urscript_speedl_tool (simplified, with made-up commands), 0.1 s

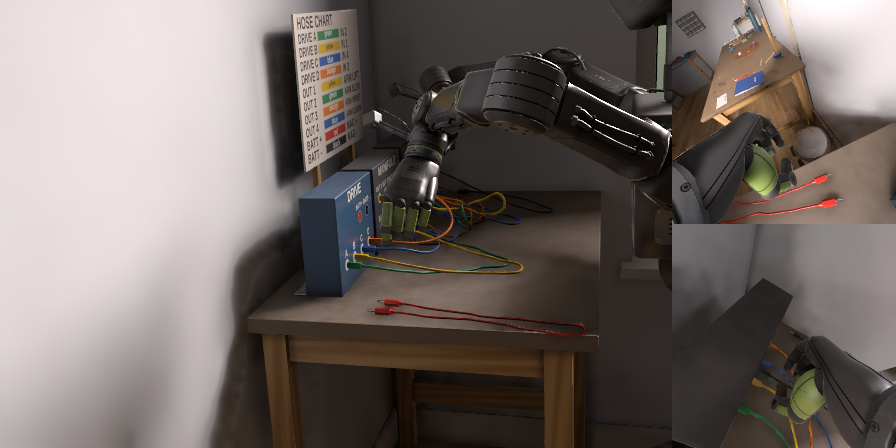R 197 373 1925, -18 98 1, 33 5 94, 10, tips 18 29 107, 18 64 108, 6 43 72, -10 41 64, -21 39 58. L 61 366 1245, -23 97 8, 31 0 95, 9, tips 18 -30 106, 18 -65 108, 7 -43 74, -10 -40 66, -22 -39 59. Base. Camera 504, -2 26 97, 100 7 0

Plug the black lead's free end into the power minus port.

right: speedl(in_tool([-0.101, 0.000, -0.058, -0.01, 0.14, -0.07]), a=5)
right: rq_move(229)
right: set_thumb([0.000, 0.000, 0.000])
right: set_index([0.000, 0.000, 0.000])
right: set_middle([0.000, 0.000, 0.000])
right: set_ring([0.000, 0.000, 0.000])
right: set_little([-0.003, 0.000, 0.012])
left: speedl(in_tool([-0.004, 0.001, -0.003, 0.00, 0.00, 0.00]), a=5)
left: rq_move(230)
left: set_thumb([0.000, 0.000, 0.000])
left: set_index([0.000, 0.000, 0.000])
left: set_middle([0.000, 0.000, 0.000])
left: set_ring([0.000, 0.000, 0.000])
left: set_little([0.000, 0.000, 0.000])
set_base([0.000, 0.000, 0.00])
